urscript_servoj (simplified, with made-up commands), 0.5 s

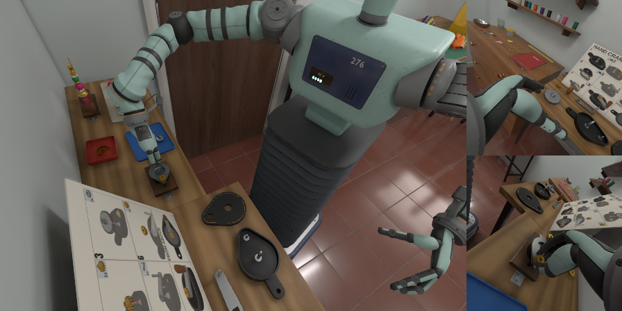R joints 57 66 -60 85 127 -64 -38, 513 -264 59, -1 -2 -100, 30 95 -2, 10, tips 12 28 104, 20 51 105, 5 50 105. L joints -52 83 20 144 1 -31 173, 339 322 154, 54 -71 -45, -72 -67 19, 81, tips 13 10 103, 18 -89 104, 3 -89 105. Torso joints 273. Base. Camera 682 184 601, -50 -42 -76, -71 70 8
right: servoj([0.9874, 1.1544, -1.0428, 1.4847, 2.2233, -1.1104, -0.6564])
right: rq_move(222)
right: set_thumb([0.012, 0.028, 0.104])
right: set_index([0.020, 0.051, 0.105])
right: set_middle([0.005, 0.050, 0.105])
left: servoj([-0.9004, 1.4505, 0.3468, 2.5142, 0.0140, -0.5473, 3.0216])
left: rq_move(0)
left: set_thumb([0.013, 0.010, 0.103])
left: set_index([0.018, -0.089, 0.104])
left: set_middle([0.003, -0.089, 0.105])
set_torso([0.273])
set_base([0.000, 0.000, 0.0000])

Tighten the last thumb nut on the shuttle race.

right: servoj([0.9625, 1.2570, -1.1263, 1.8694, 1.1899, -0.9212, 0.9714])
right: rq_move(255)
right: set_thumb([0.014, 0.038, 0.101])
right: set_index([0.019, 0.046, 0.103])
right: set_middle([0.005, 0.044, 0.103])
left: servoj([-0.8923, 1.4517, 0.3362, 2.5113, 0.0115, -0.5490, 3.0230])
set_torso([0.274])
set_base([0.000, 0.000, -0.0003])
